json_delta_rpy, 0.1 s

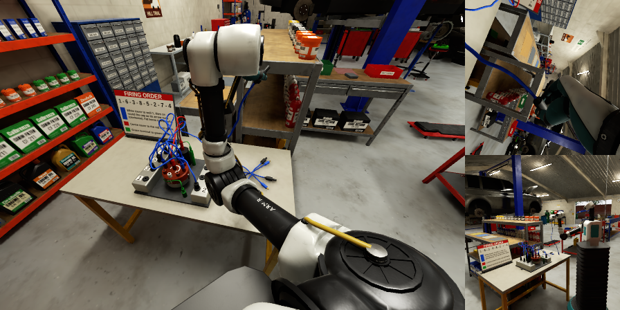R 468 -371 575, 15 -90 -42, 99 16 1, 6, tips 15 32 124, 15 63 125, 6 45 63, -10 43 56, -22 42 51. Base. Head -30 42. Camera 65 -45 725, 64 -37 -67, -50 -87 0

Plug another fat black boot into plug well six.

{"arm": {"position": {"x": 1.2, "y": -2.9, "z": -18.2}, "rotation": {"roll": 1.5, "pitch": 0.3, "yaw": -3.5}, "grip": 0.00}}
